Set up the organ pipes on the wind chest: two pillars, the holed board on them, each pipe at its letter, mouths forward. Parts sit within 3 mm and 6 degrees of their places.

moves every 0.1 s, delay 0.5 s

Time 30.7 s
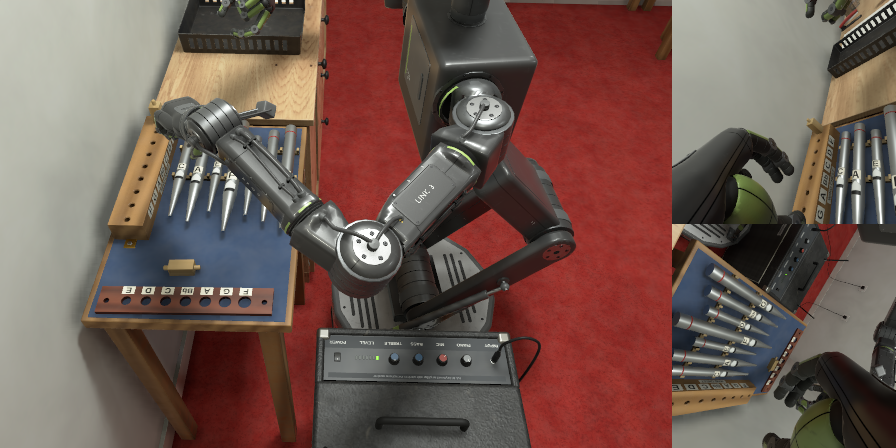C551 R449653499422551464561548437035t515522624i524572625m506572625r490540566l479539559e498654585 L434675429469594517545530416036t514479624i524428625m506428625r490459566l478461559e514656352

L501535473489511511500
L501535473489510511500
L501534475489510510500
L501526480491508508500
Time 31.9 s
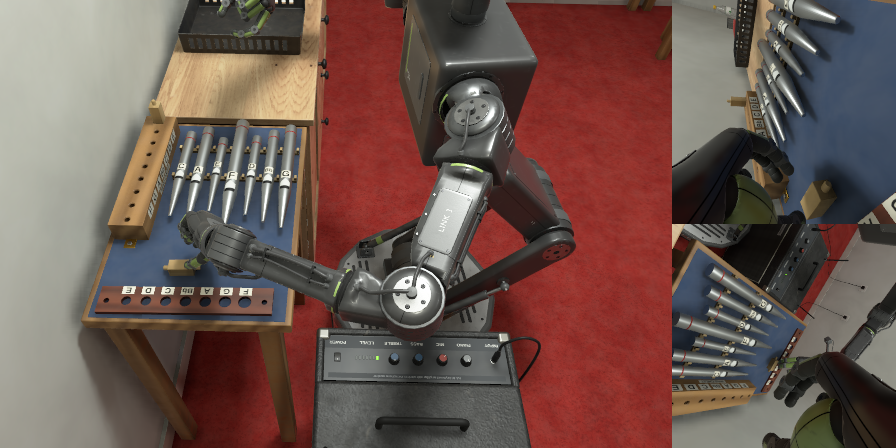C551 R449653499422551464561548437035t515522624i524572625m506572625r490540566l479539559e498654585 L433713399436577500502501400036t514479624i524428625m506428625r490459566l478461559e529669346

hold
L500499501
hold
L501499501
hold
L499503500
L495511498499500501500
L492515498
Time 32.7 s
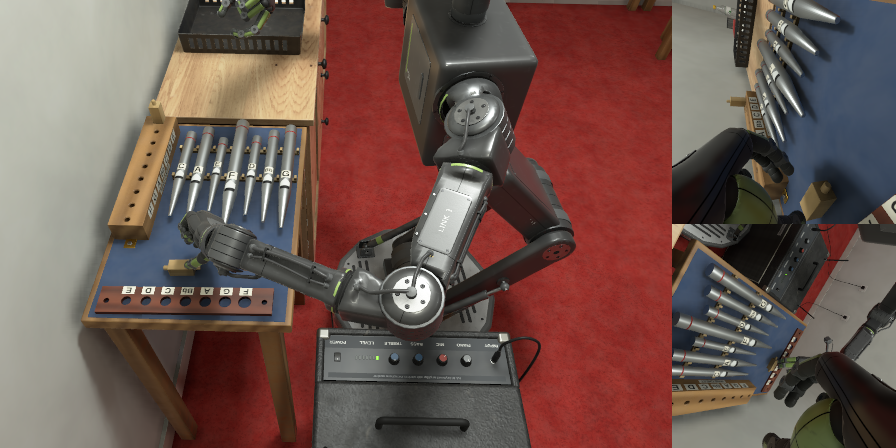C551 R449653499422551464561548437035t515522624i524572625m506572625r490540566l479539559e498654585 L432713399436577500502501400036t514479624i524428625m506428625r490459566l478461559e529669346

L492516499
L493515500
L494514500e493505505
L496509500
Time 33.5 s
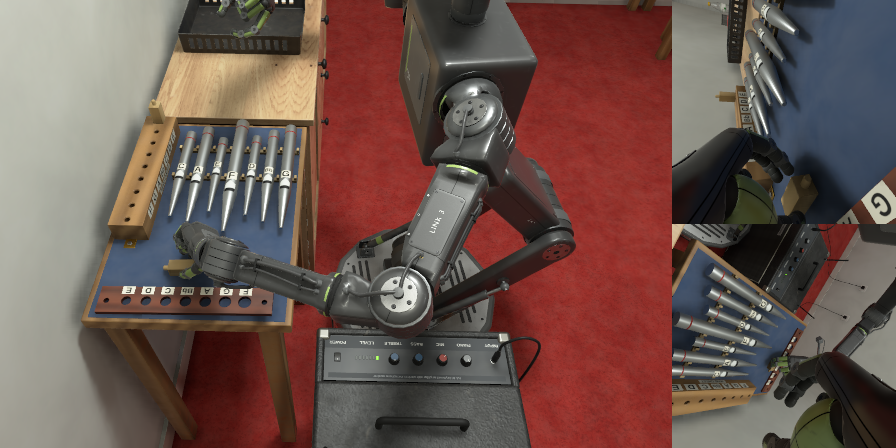C551 R449653499422551464561548437035t515522624i524572625m506572625r490540566l479539559e498654585 L428723399436577499502501400036t514479624i524428625m506428625r490459566l478461559e525674349

Lt501490500i500509500m500509500
Lt501490498i500504499m500504499
Lt502475493i499511497m500511496r500500497l501499498
Lt504464484i498517494m499517492
Lt503470487m499516494r500500497l501499497
Li498517495m499516494r500500497
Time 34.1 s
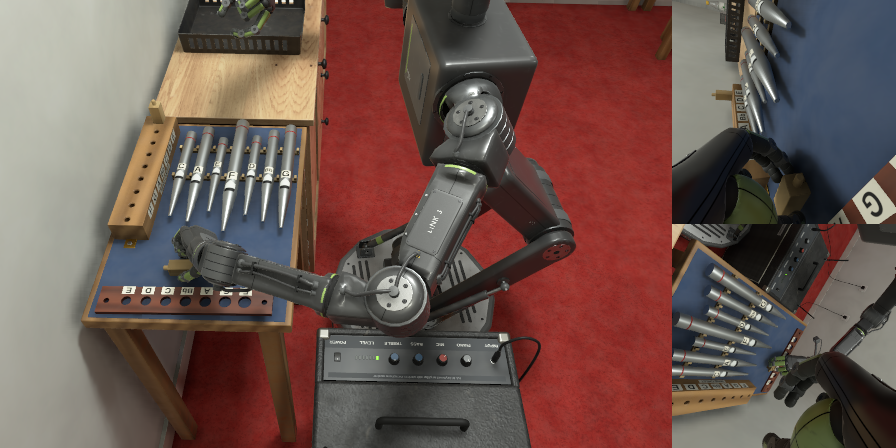C551 R449653499422551464561548437035t515522624i524572625m506572625r490540566l479539559e498654585 L427724399436577499502501400036t514479624i524428625m506428625r490459566l478461559e525674350

L501491500501499500500t503470487i498517495l500500498
L500478499502498498500t504469486m500516493r500500497l500500498
L499468500505496495500t504470486l500500498
L498467502507494493500t503471487m500515494r500499497l500499498
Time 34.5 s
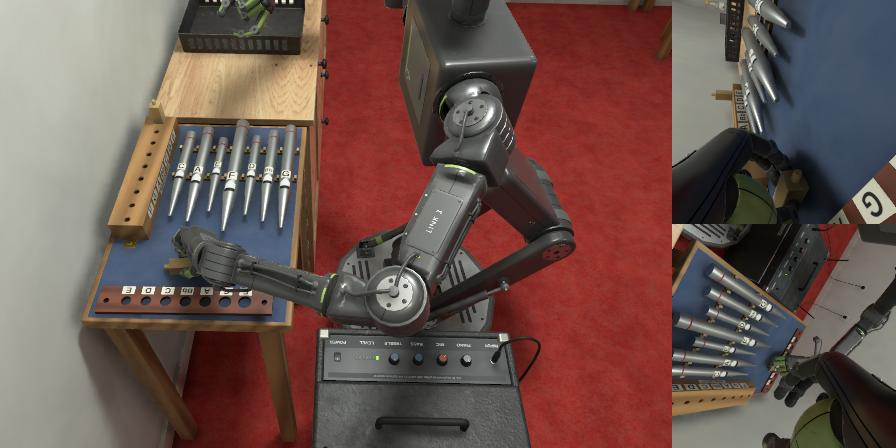C551 R449653499422551464561548437035t515522624i524572625m506572625r490540566l479539559e498654585 L427724399436577499502501400018t515467622i523434624m506434624r490459563l479460557e525674350

L496472504509492492500t503472488i498515495m499514495l500499498
L494480505510490490500
L494486506510490489500t503474489i498514495m499513494r499499498l500499498
L494488506510490490500t503476491i498513496m499512495
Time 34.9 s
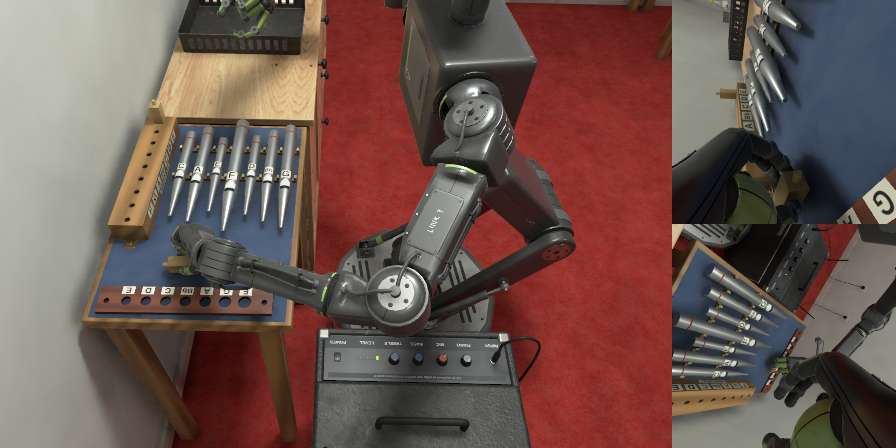C551 R449653499422551464561548437035t515522624i524572625m506572625r490540566l479539559e498654585 L427720399437578499503502400018t515468623i524435625m506435624r490459560l479460555e525672349

L494487506511489490500t502477491i498512496e490493504
L494488505511489490500t502478491m499511495r500499499
L494487505511490490500t502478492m500510496
L494488506510490490500
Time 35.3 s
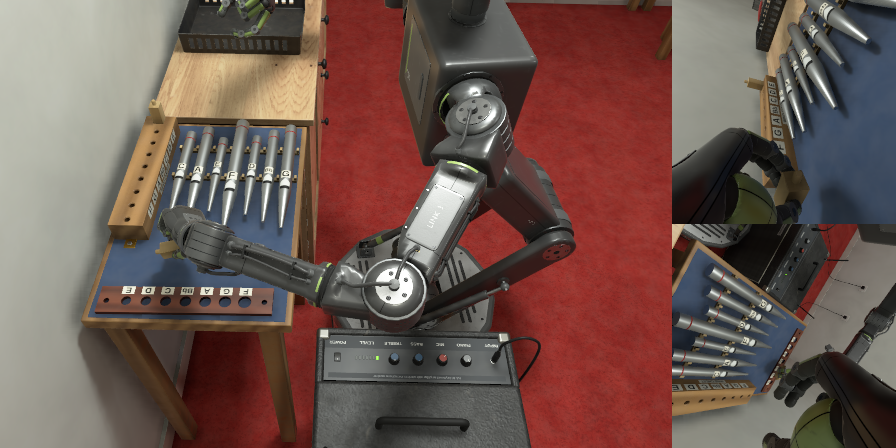C551 R449653499422551464561548437035t515522624i524572625m506572625r490540566l479539559e498654585 L426709400447585503516514402018t515468623i524435625m506435624r490459558l479459552e522669349

L494488506510490490500t502476491m500511495
L494488505510490490500
L494488505511490490500
L494489505511490490500
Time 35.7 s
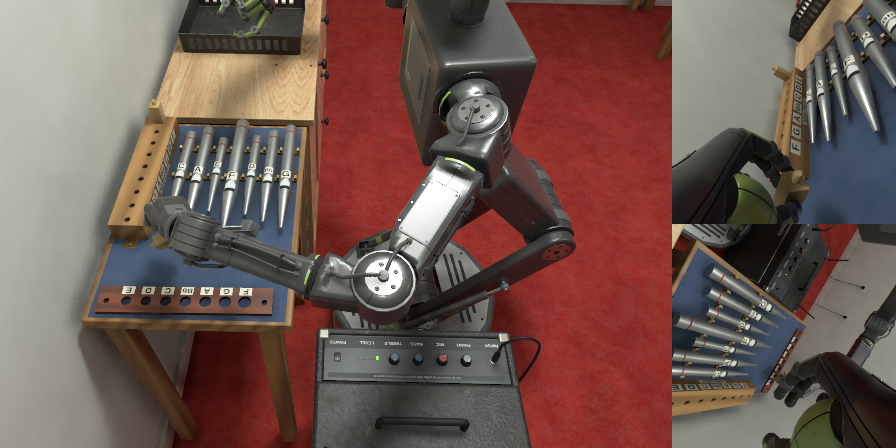C551 R449653499422551464561548437035t515522624i524572625m506572625r490540566l479539559e498654585 L423704403460591510534525410018t515468623i524435625m506435624r490458556l478458551e518666351

L493490505510489490500
L492491506510490490500
L491493506511490490500
L491495506511490490500
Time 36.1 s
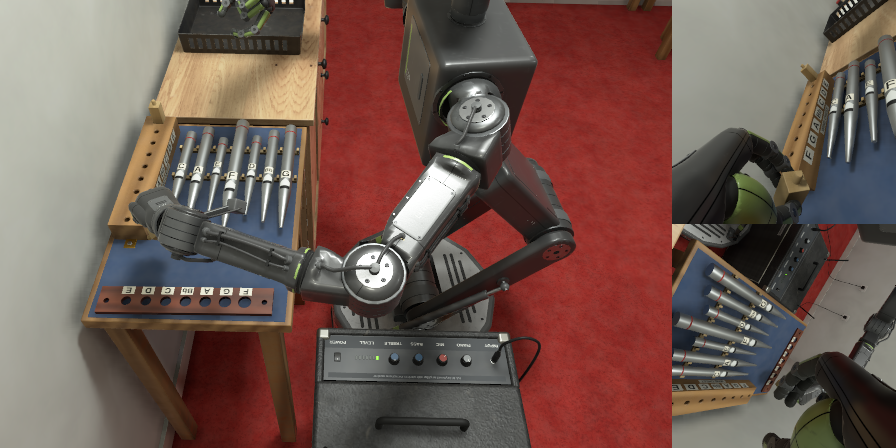C551 R449653499422551464561548437035t515522624i524572625m506572625r490540566l479539559e498654585 L420699406473594520552532421018t515469623i523435625m506435624r490457556l478458551e515665353

L490497506510490489500
L489499505510489489500
L488500506510489490500e490498509
L488500506510490491500e490497509
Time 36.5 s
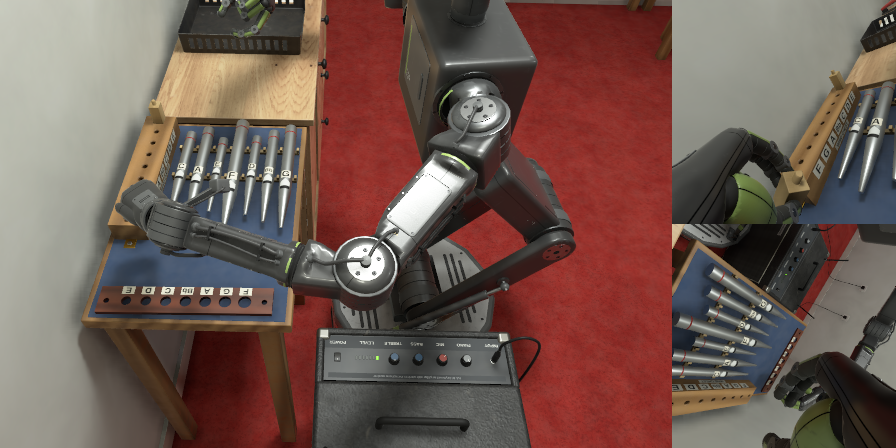C551 R449653499422551464561548437035t515522624i524572625m506572625r490540566l479539559e498654585 L417696408484593532568534435018t515469623i523435625m506435624r490457556l478458551e512664356

L489501506511490490500e490501510
L489501506511490490500
L488501506510489490500
L488501507510489490500
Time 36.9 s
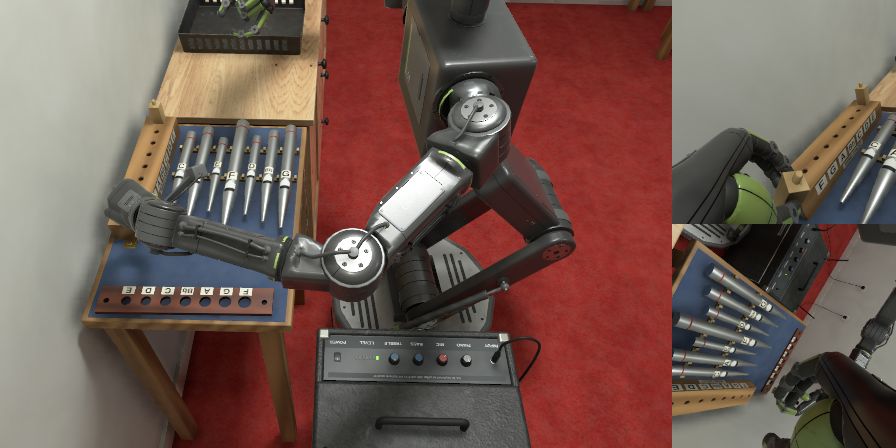C551 R449653499422551464561548437035t515522624i524572625m506572625r490540566l479539559e498654585 L413695411494589546583530453018t515469623i523435625m506435624r490457556l478458551e508664359

L489502506510490490500
L489502506511490490500
L488503506510490490500
L488505505509491491500
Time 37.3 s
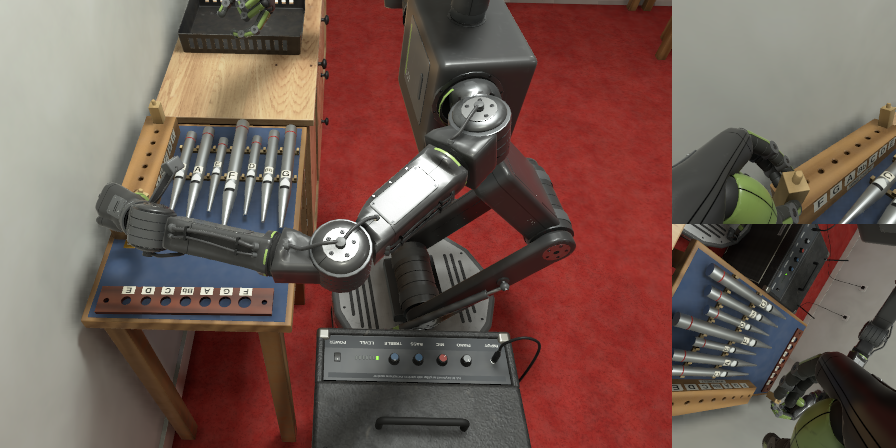C551 R449653499422551464561548437035t515522624i524572625m506572625r490540566l479539559e498654585 L407695415499581559593522471018t515469623i523435625m506435624r490457556l478458551e504664363

L489509504506494494500
L490513502
L493512501500499500500
hold
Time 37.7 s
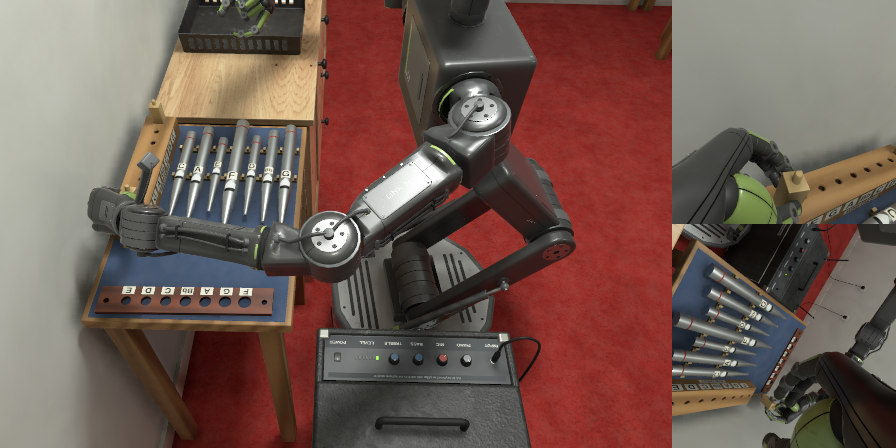C551 R449653499422551464561548437035t515522624i524572625m506572625r490540566l479539559e498654585 L402696418501570571599510488018t515469623i523435625m506435624r490457556l478458551e500665368

hold
L502498499500500500500
hold
hold
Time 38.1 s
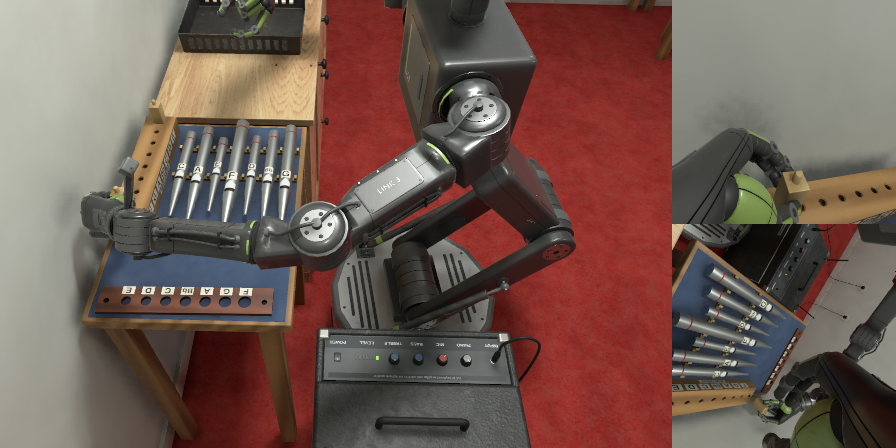C551 R449653499422551464561548437035t515522624i524572625m506572625r490540566l479539559e498654585 L396700420501563577600501498018t515469623i523435625m506435624r490457556l478458551e496667375

L500502501501500501500
L500506501
L501508500501500501500
L501507500501500501500
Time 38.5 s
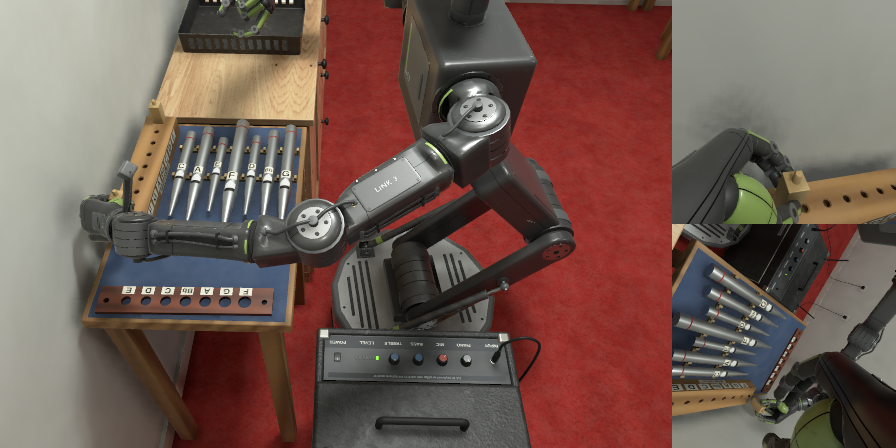C551 R449653499422551464561548437035t515522624i524572625m506572625r490540566l479539559e498654585 L396702420501563577600501498018t515469623i523435625m506435624r490457556l478458551e495667376

L501507500
L501506500
L501506500
L502506500
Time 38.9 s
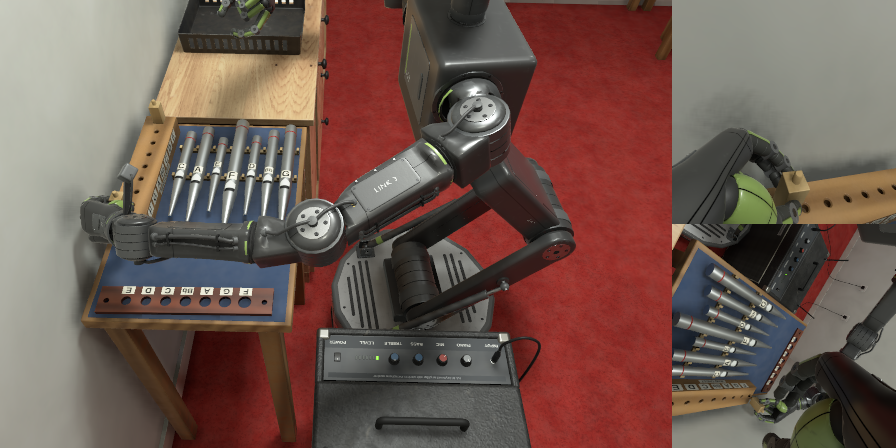C551 R449653499422551464561548437035t515522624i524572625m506572625r490540566l479539559e499654585 L395703420500563578600502498018t515469623i523435625m506435624r490457556l478458551e495669377

L502503500
hold
Lt503475490i498513495m499512495
hold
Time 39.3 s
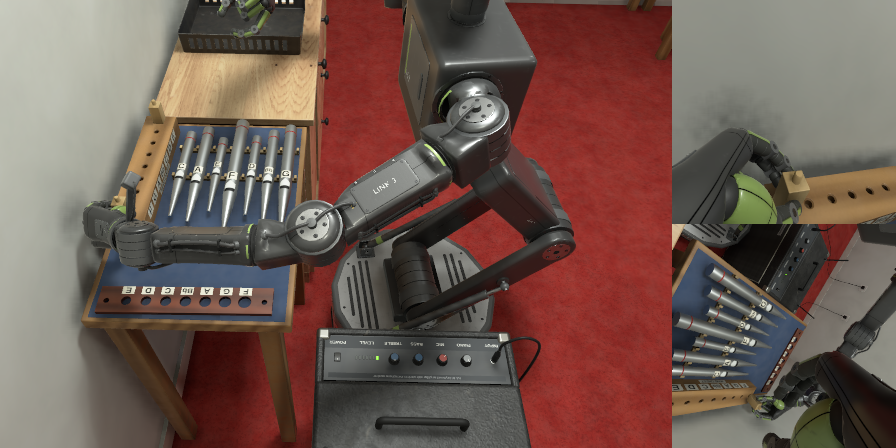C551 R449653499422551464561548437035t515522624i524572625m506572625r490540566l479539559e498654585 L395707420500562579600502499018t515469623i523435625m506435624r490457556l478458551e494671379

Lt502481493i499510497m500509497
Lt501493498i500503499m500503499
Lt500501500i500499500m500499500
Lt500503500i500497500m500497500
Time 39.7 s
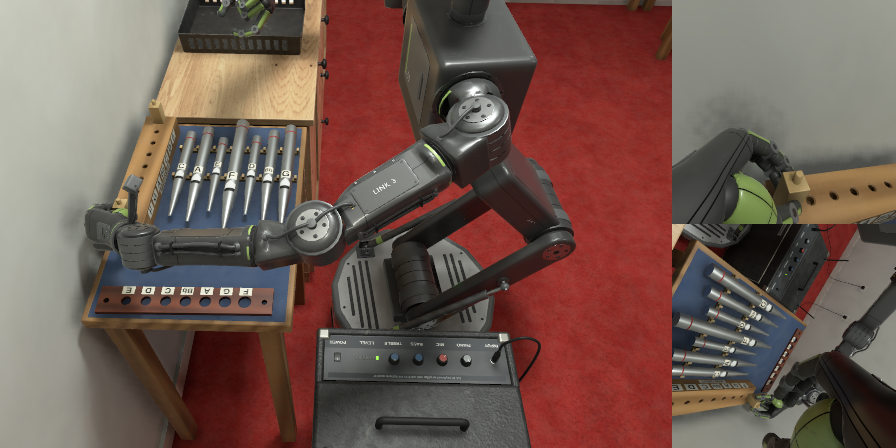C551 R449653499422551464561548437035t515522624i524572625m506572625r490540566l479539559e498654585 L395709420500562579600503499018t515469623i524435625m506435624r490457556l478458551e494672379

Lt500505500i500495500m500495500
Lt499519500i500482500m500482500r500502504l500502504
Lt500525501i500477501m500477501r500501504l500501503
Li500483501m500482501r500502507l501502506
Li500492500
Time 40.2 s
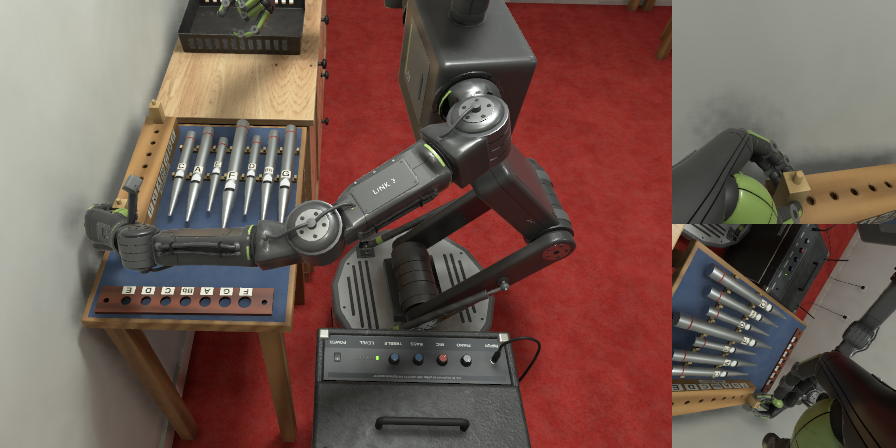C551 R449653499422551464561548437035t515522624i524572625m506572625r490540566l479539559e498654585 L395709420500562578600502499021t516470623i524434624m506434624r490457556l478458551e494672379

L501498500t500503500r500501505l500500503
Lr500500502l500500502
Lr500500502l500500502
hold
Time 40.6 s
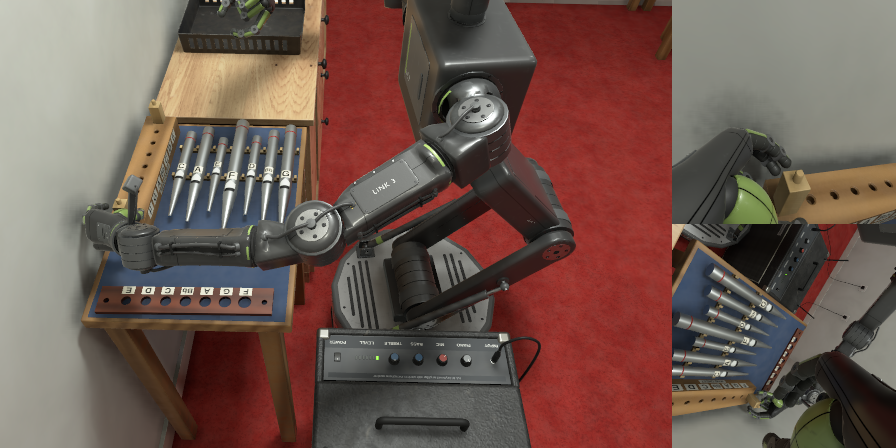C551 R449653499422551464561548437035t515522624i524572625m506572625r490540566l479539559e498654585 L395709420500562578600502498061t515491624i524414625m506414625r490459559l478460554e494672379

Lr500500501
L502497499
L502489494
L503480489
L505475485499498500500e507485483
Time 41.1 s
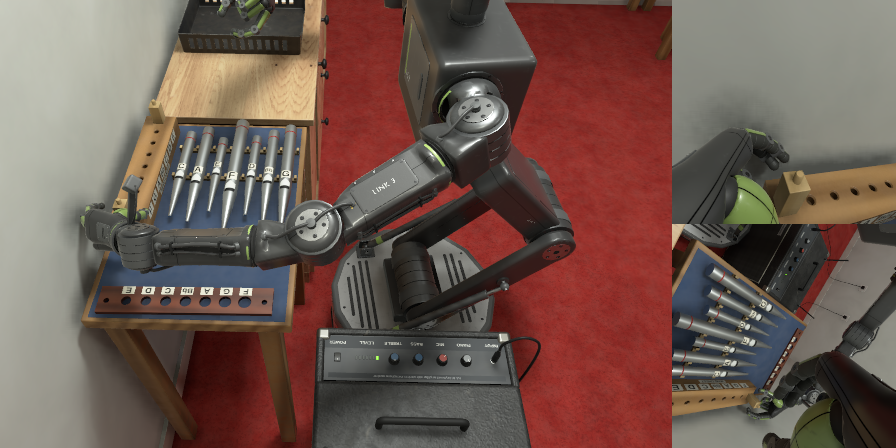C551 R449653499422551464561548437035t515522624i524572625m506572625r490540566l479539559e498654585 L395709420500562578600502499072t515497624i524410625m506410625r490460565l478461559e494672379

L509475484498496498500
L515478485496491496500
L521484487494487494500
L524487488493485493500
L524488489494485492500
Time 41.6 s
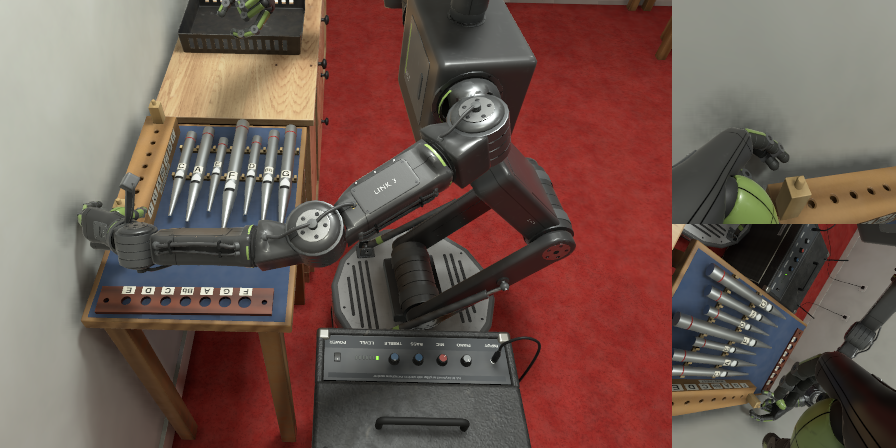C551 R449653499422551464561548437035t515522624i524572625m506572625r490540566l479539559e499654585 L395703417499562578600502499072t515497624i524410625m506410625r490460566l478461559e496668375

L524488489494485492500
L524487489493485492500
L523487489493484492500e514470491
L522488489493484492500
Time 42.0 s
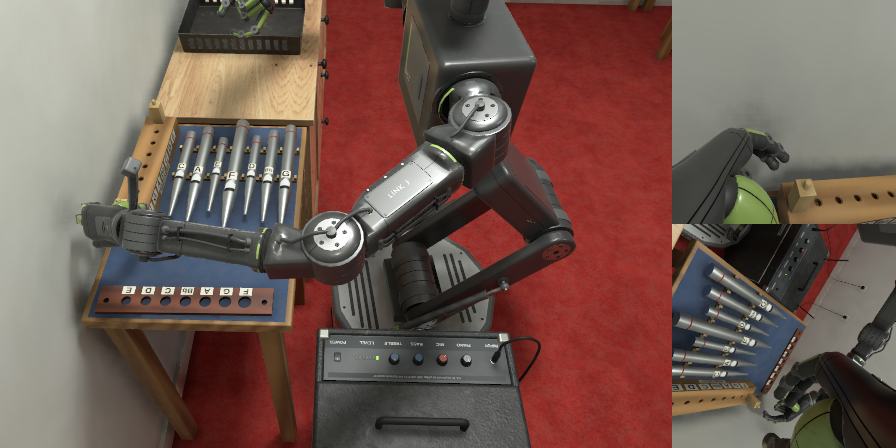C551 R449653499422551464561548437035t515522624i524572625m506572625r490540566l479539559e499654585 L401696411493567574599497511072t515497624i524410625m506410625r490460566l478461559e503660363

L521491489493485493500
L520493489493485493500
L518497489493484492500
L516500489493484492500
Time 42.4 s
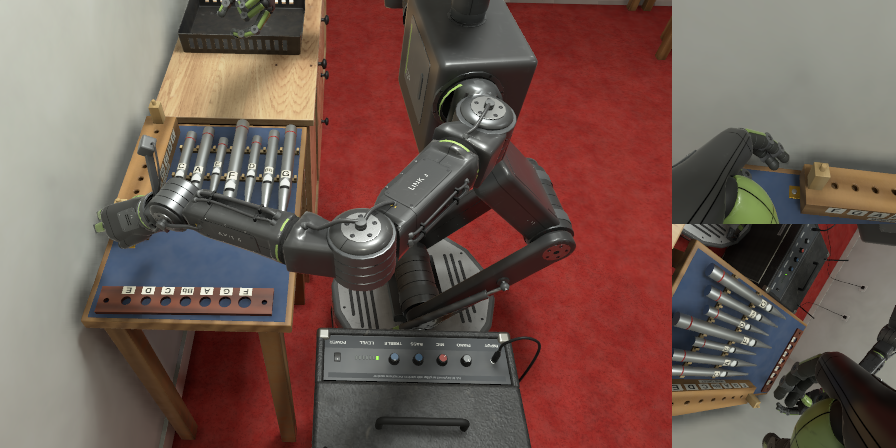C551 R449653499422551464561548437035t515522624i524572625m506572625r490540566l479539559e499654585 L411691406486575564593489534072t515497624i524410625m506410625r490460566l478461559e512646354

L513504491493485492500
L512507491493485493500
L510512490493485493500e490493509
L509515490493485492500
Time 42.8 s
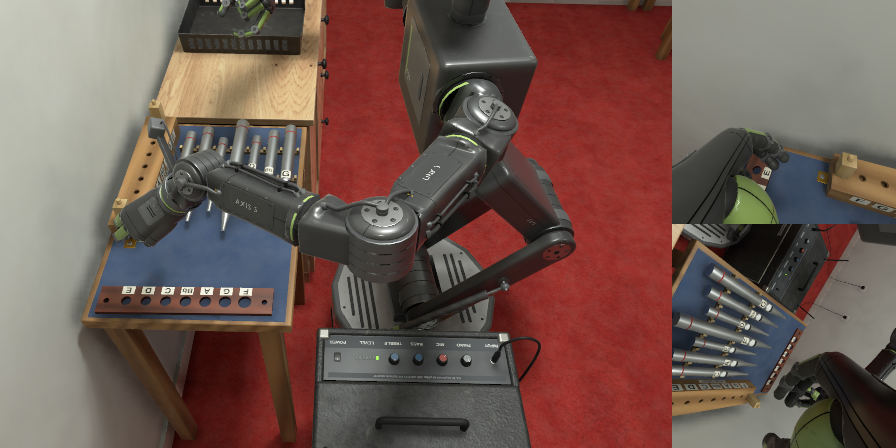C551 R449653499422551464561548437035t515522624i524572625m506572625r490540566l479539559e498654585 L419688400480583552581484556072t515497624i524410625m506410625r490460566l478461559e516638352

L507517490493485492500
L505521490493485492500
L504522490493485493500
L504523490493485493500
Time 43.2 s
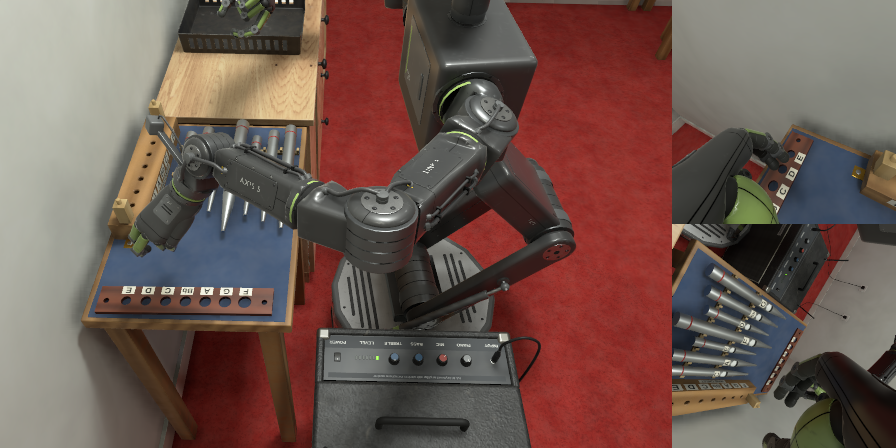C551 R449653499422551464561548437035t515522624i524572625m506572625r490540566l479539559e498654585 L425690395480590537563483576072t515497624i524410625m506410625r490460566l478461559e515634353

L504523490493485493500
L504523490493485493500
L503523490493485493500e481508521
L503522490493486493500
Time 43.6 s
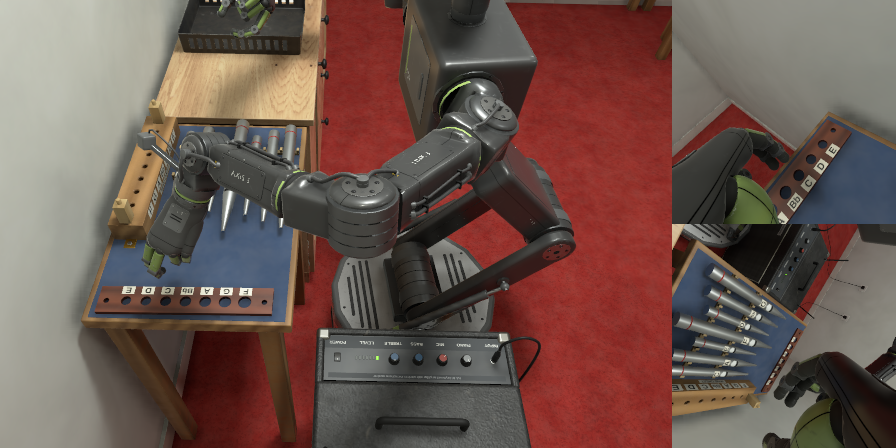C551 R449653499422551464561548437035t515522624i524572625m506572625r490540566l479539559e498654585 L428698390484596523542485590072t515497624i524410625m506410625r490460566l478461559e509633359

L503516492494489494500
L502511495496492496500
L502505497
L502501499
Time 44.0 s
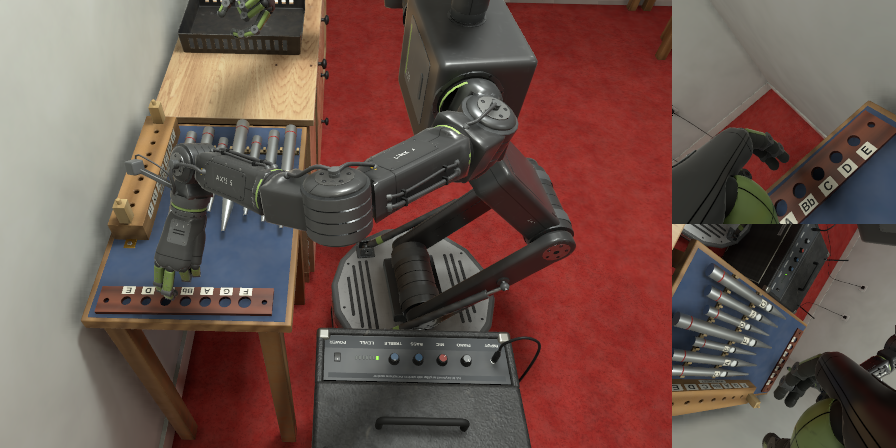C551 R449653499422551464561548437035t515522624i524572625m506572625r490540566l479539559e498654585 L430709385490599510519492598072t515497624i524410625m506410625r490460566l478461559e501637365

hold
hold
L499508500
L497517500500500499500
